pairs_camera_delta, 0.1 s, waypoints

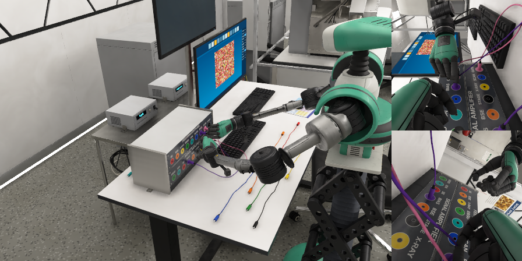R 48 18 1802, -93 10 36, -29 40 -87, 0, tips 18 44 103, 19 55 104, 7 45 62, -10 43 56, -22 42 51. L 21 98 1659, -56 25 79, -49 67 -56, 9, tips 18 -30 107, 18 -64 108, 6 -43 74, -10 -40 66, -22 -39 59. Base. Camera 1031, -6 -88 -48

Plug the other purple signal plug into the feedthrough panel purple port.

R: position x=-13 y=-8 z=+7 rotation rx=-0.1 ry=+0.6 rz=+0.4 thumb thumb_x=+5 thumb_y=+25 thumb_z=-19 index index_x=+6 index_y=-27 index_z=-18 middle middle_x=+0 middle_y=+0 middle_z=+0 ring ring_x=+0 ring_y=+0 ring_z=+0 little little_x=+1 little_y=+0 little_z=+0 | L: position x=-2 y=+2 z=+2 rotation rx=-0.3 ry=+0.0 rz=-0.6 grip=+1 thumb thumb_x=+0 thumb_y=+0 thumb_z=+0 index index_x=+0 index_y=+0 index_z=+0 middle middle_x=+0 middle_y=+0 middle_z=+0 ring ring_x=+0 ring_y=+0 ring_z=-1 little little_x=+1 little_y=+0 little_z=+0 | base forward=+0 left=+0 turn_left=+0.0
